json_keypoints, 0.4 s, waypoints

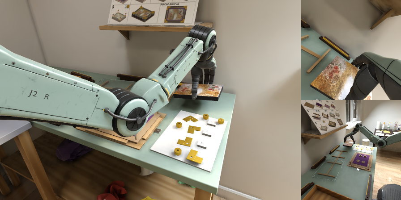R 822 -147 85, 1 0 -100, 100 6 1, 115, tips 19 -20 143, 27 126 149, 5 125 150, -16 128 144. Base. Camera 104 -343 411, 76 47 -46, 51 -86 -3
{"arm": {"points": [821.1, -146.4, 205.4, 754.9, -150.8, 84.6, 889.9, -142.7, 86.1], "thumb": [19.4, -20.2, 143.1], "index": [27.5, 126.4, 148.7], "middle": [5.3, 124.6, 149.7], "ring": [-16.2, 127.6, 144.4]}, "base": [0.0, 0.0, 0.000]}

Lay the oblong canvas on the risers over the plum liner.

{"arm": {"points": [750.8, -86.4, 218.4, 683.3, -90.6, 98.5, 818.2, -82.2, 98.4], "thumb": [19.3, -18.9, 143.5], "index": [27.4, 125.3, 148.8], "middle": [5.4, 123.6, 150.3], "ring": [-16.2, 127.5, 144.4]}}
